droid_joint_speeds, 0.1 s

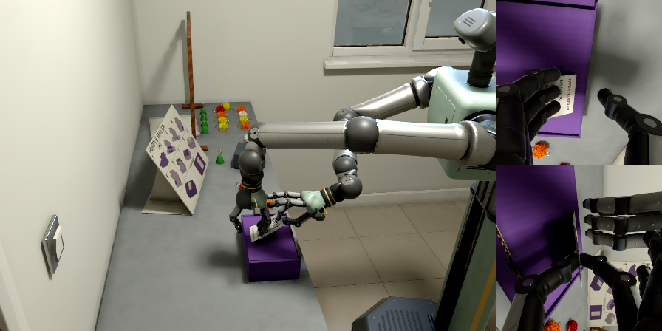R joints 66 1 -95 89 -15 -78 107, 613 180 135, 87 16 -46, 46 7 89, 0, tips 0 -7 144, 23 79 144, 0 5 146, -23 79 144. L joints 98 10 -125 39 -74 30 -48, 708 229 129, 0 0 -100, 98 20 0, 44, tips 0 31 145, 23 -30 147, 0 -30 147, -23 -30 147. Torso joints 739. Base. Camera 627 1351 981, 7 -87 -49, -100 -9 1

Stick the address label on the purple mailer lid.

[-0.16, -0.01, 0.04, -0.04, -0.03, 0.00, -0.04, 1.00, 0.000, 0.000, 0.000, 0.000, 0.000, 0.000, 0.000, 0.000, 0.000, 0.000, 0.000, 0.000, -0.15, -0.05, -0.03, -0.10, 0.13, -0.01, 0.04, 0.65, 0.000, 0.000, 0.000, 0.000, 0.000, 0.000, 0.000, 0.000, 0.000, 0.000, 0.000, 0.000, 0.000, 0.000, 0.000, 0.00]
